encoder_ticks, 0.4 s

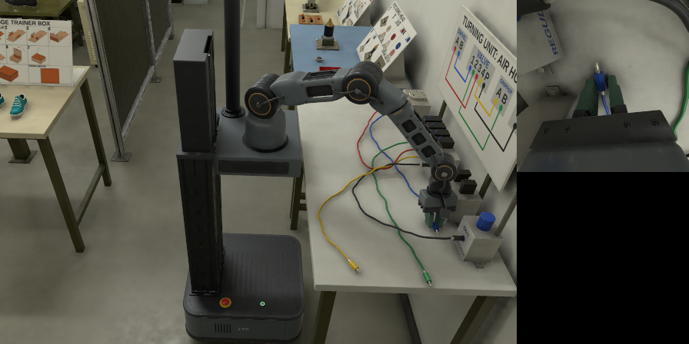R joints 25 61 72 -13 40 73, 585 -270 869, 7 -20 -98, -100 -5 -6, 20. Torso joints 568. Base. Camera 38 -1249 1843, 0 77 -63, 100 2 3
2327,2738,2868,1894,2498,2879,20,568,0,0,2048

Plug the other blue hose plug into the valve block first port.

2309,2734,2883,1803,2489,2966,20,568,0,0,2048
